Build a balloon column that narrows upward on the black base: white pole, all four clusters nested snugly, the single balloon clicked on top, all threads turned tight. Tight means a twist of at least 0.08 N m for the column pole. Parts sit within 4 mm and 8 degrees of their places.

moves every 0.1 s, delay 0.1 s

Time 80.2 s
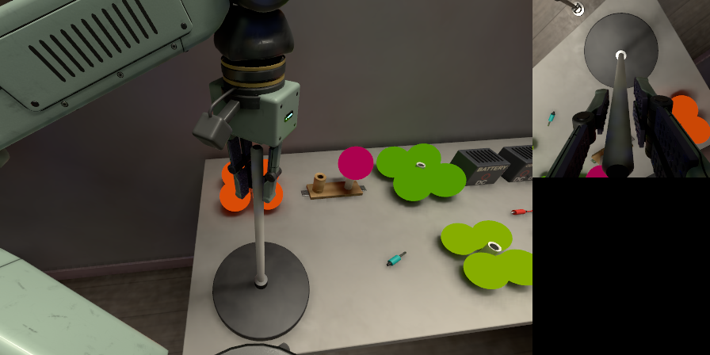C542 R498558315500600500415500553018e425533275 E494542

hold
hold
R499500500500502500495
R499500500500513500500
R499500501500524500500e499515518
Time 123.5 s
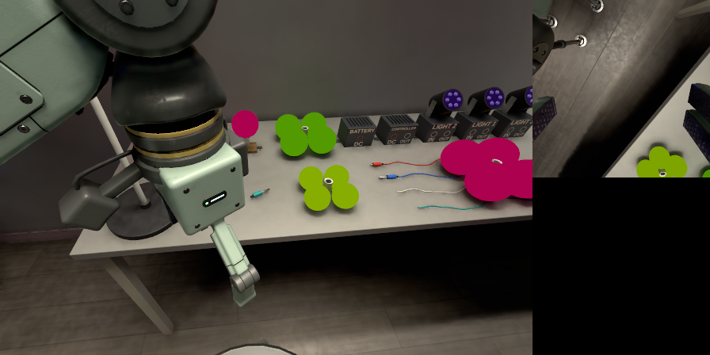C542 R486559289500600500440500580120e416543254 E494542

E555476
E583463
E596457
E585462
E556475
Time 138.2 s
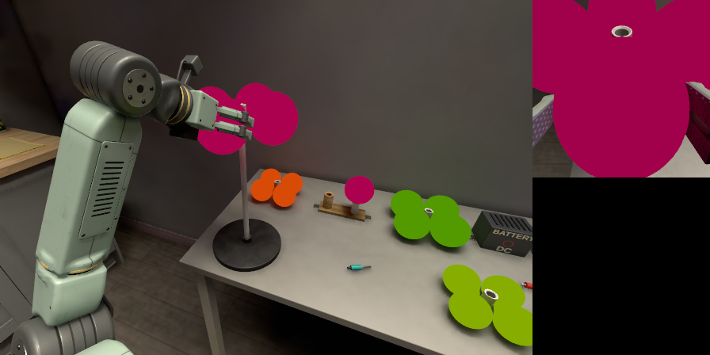C530 R478538376532549581593500464112e432589295 E521530

hold
R499502500
R498504500
R499505500
R500504500
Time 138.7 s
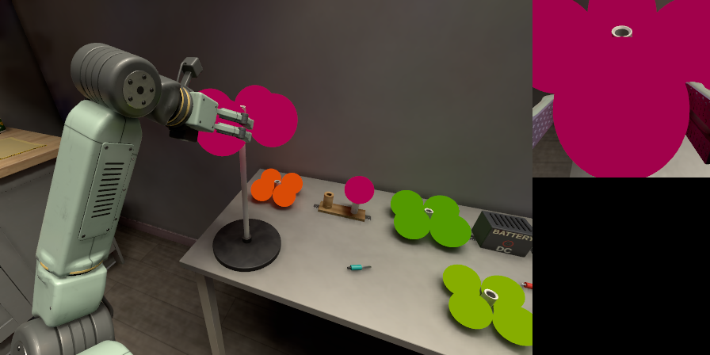C530 R478539376532549581593500464112e432589294 E521530

R500503500
hold
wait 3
R499501500
R499503500
R500504500
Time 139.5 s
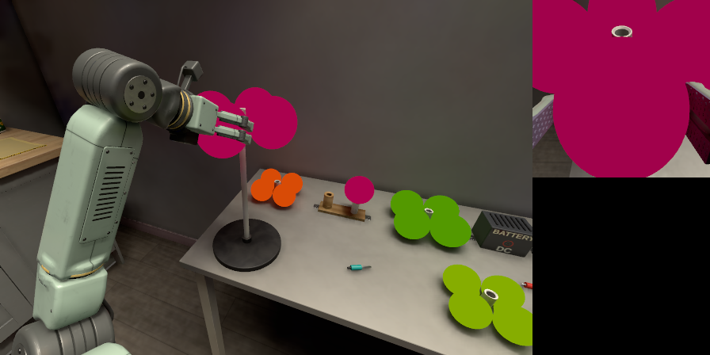C530 R478540376532550581593500464112e432591294 E521530

R500504500
R500503500
hold
hold
R500500500
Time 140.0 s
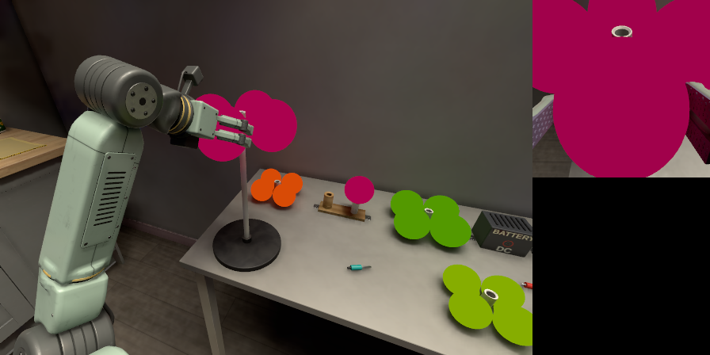C530 R478542376532550581593500464112e432592294 E521530

hold
R500501500
R500504500
R500508500501499500500
R500511500
R500513500
R500518500
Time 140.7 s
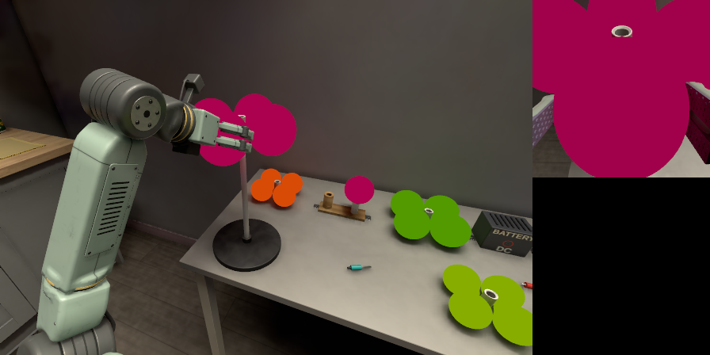C530 R478545376531549582593500464112e432595293 E521530

R500525500
R500531501
R500534500e505531493
R500535500500500501504e507531493
R500536500500500501504
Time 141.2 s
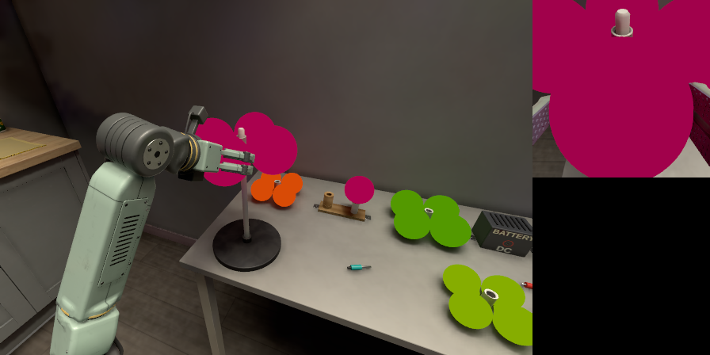C530 R478560376531549582593500464116e433607289 E521530

R500535500
R500537500
R500536500
R500537499
R500536499499500500490
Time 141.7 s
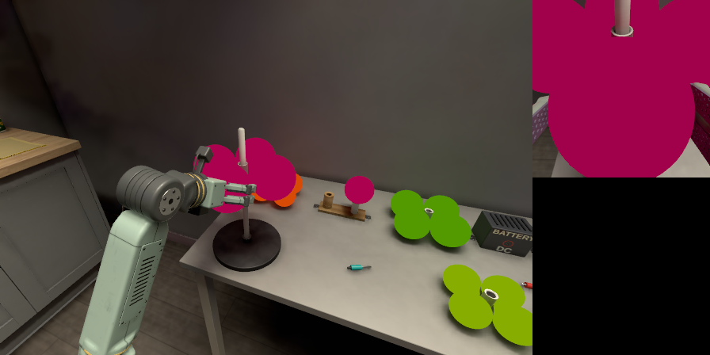C530 R478579376531549582593501464118e437624283 E521530

R499536500
R499537500
R500537499
R500535499
R499535500
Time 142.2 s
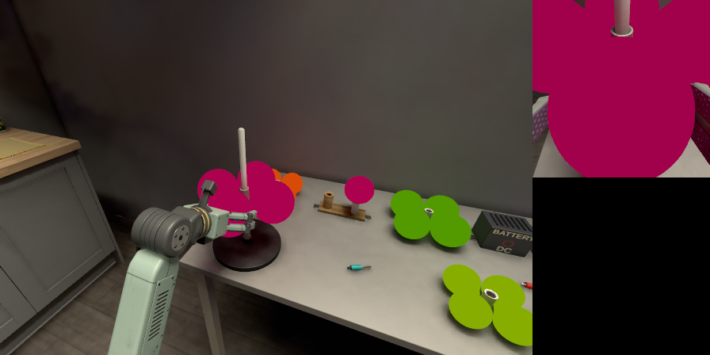C530 R478598376531549582594501465118e445640275 E521530

R499536500
R499536499
R500534499
R500532499
R499526500
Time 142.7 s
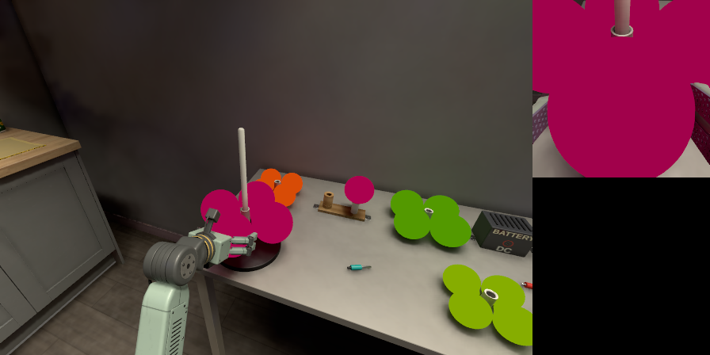C530 R478618376531549582593501464118e459655265 E521530

R499518500
R500512499
R500509499
hold
R499502500
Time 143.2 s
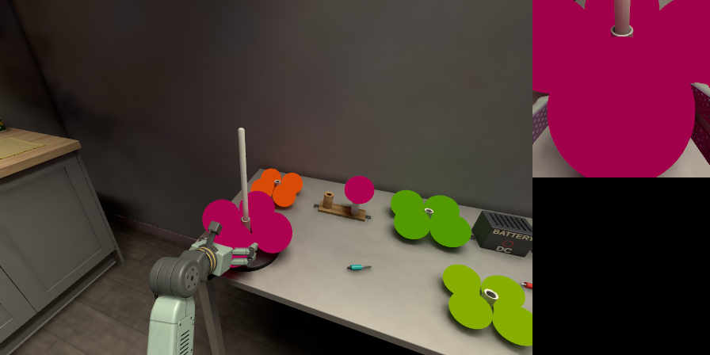C530 R478624376530549582594501465118e464658263 E521530

hold
hold
R499500500500500500510
hold
hold
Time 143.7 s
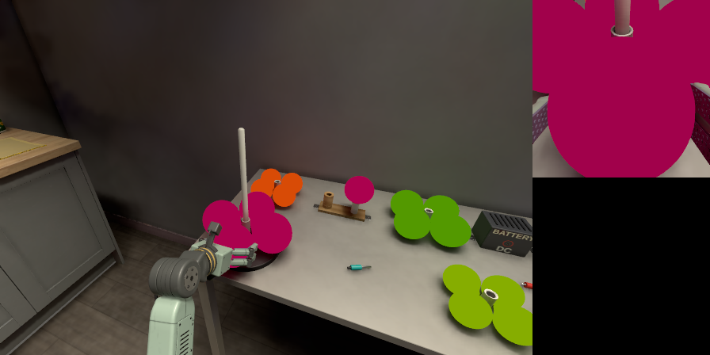C530 R478625376531549581593501464120e464658263 E521530

hold
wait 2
R498495492
R494489482
R489482472
R486477467500502500500
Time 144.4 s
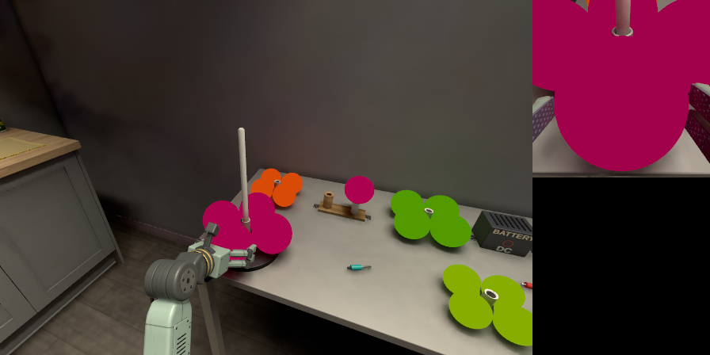C530 R476622373531549582593501464120e463659262 E521530

R483467467498509501500
R487460471496516502500
R508459473496518503500
R535463473497516503500
R552471476498513502500
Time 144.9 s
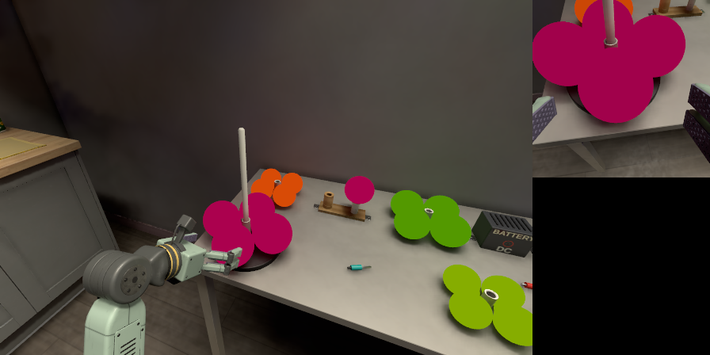C530 R474604355544553572584502446120e446645262 E521530

R557476480498511501500
R560480490498509501500
R563483500498509501500
R563487512498509501500
R561490521499508501500
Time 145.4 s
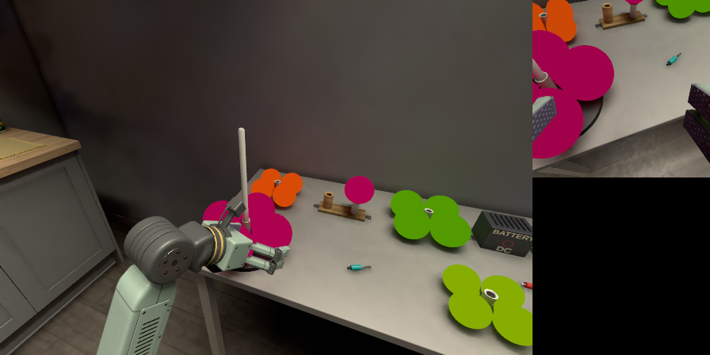C530 R505592350554557561574502432120e441633279 E521530

R557493528499507501500
R555495532499506500500
R554498535500506500500
R555500535500506500500
R556503533500505500500
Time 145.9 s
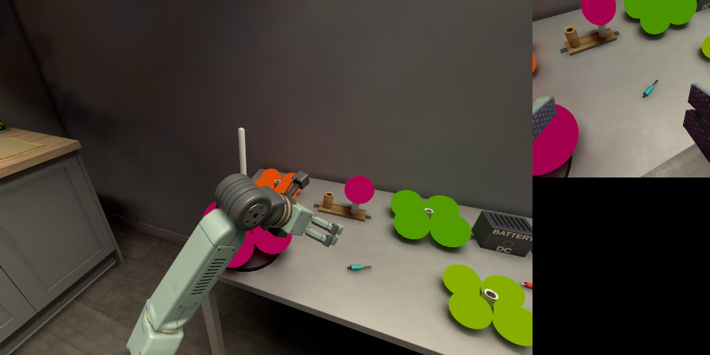C530 R534590365560560553565502424120e450621303 E521530

R556506532500505501500
R557509531500505501500
R558510531500505500500
R557511529500505500500
R557512527500505500500
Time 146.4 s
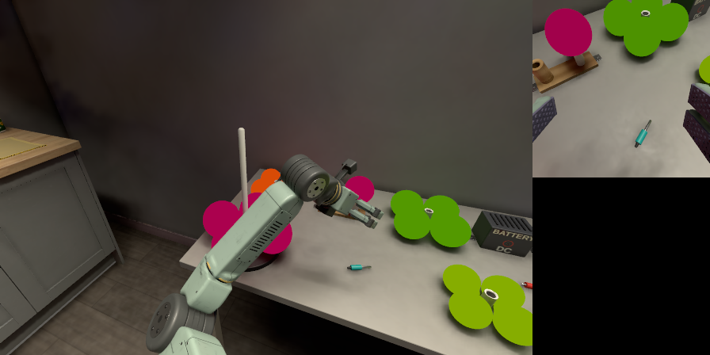C530 R564593381564562545557501418120e467613319 E521530

R557513526500504500500
R557515526500504501500
R559517526500505501500
R557517525500504500500
R554517523500504500500
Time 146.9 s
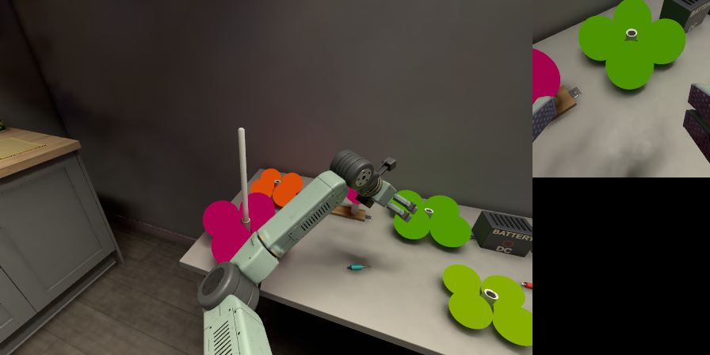C530 R594600395567564538549500413120e490607330 E521530

R547515520500503500500
R536511516500502500500
R524508511500502500500
R511504506
R503502503
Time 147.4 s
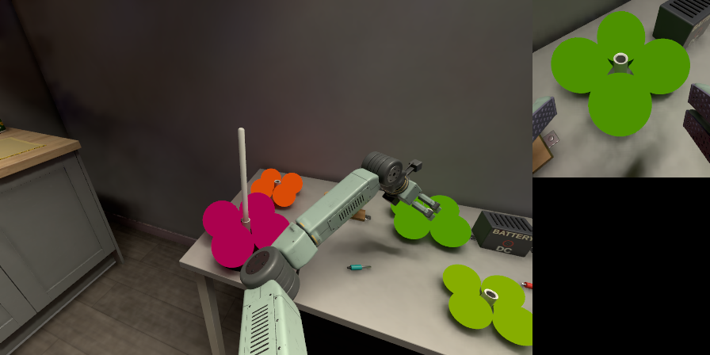C530 R613606402569565534545500411120e504603333 E521530

hold
hold
hold
hold
R504507502
R508514504
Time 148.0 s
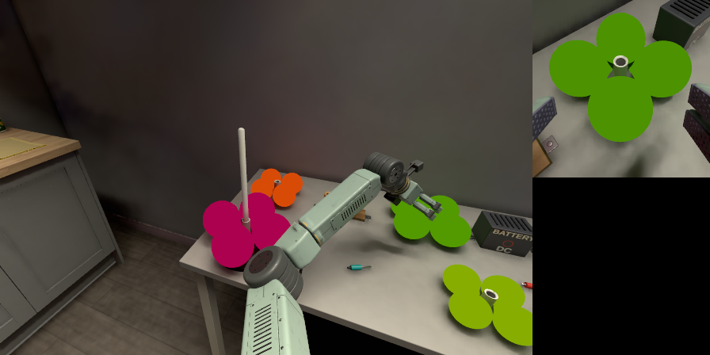C530 R614606403569564534545500410120e505603333 E521530

R513524507
R515529509
R513531507
R509529504
R504525502
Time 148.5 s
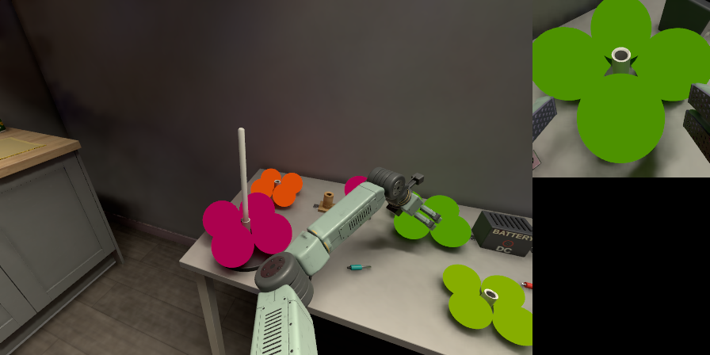C530 R620620406569564534544500410120e510606332 E521530

R502522501
R500519500
R499515500
R499509500
hold
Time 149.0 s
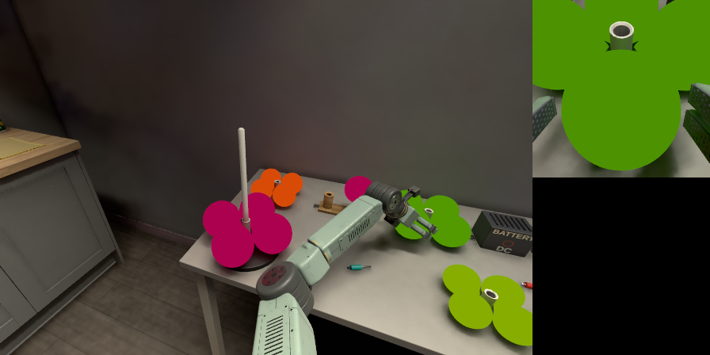C530 R621630406569564534545500410120e511612330 E521530

hold
R500500500500500500476
hold
hold
hold
hold
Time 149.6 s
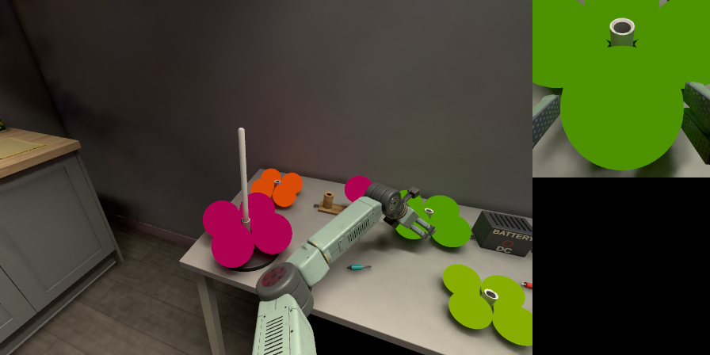C530 R621630407569564534545500410109e511612330 E521530

hold
hold
hold
R500498500
R500491500
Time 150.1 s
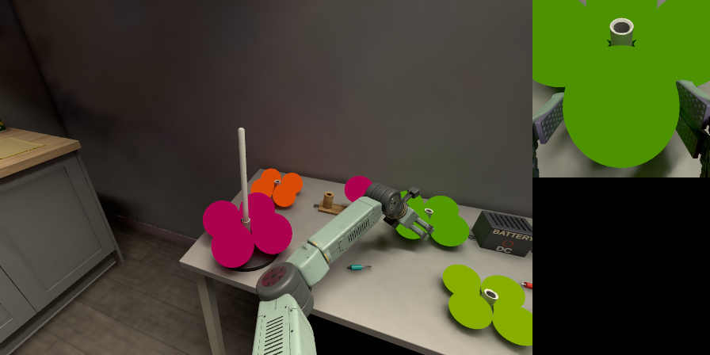C530 R621630407569564534545500410099e511612330 E521530

R500481500
R500470500e503487504
R501463500e505483505
R501467499
R500476500
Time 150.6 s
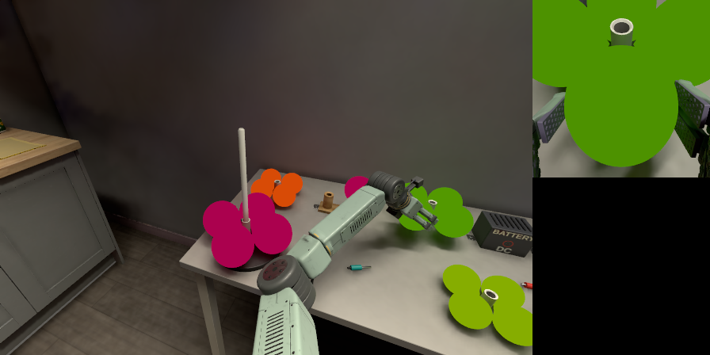C530 R621617407569564534544500410098e512605332 E521530

R499489500
hold
R500500500
hold
R500498500
R499492499
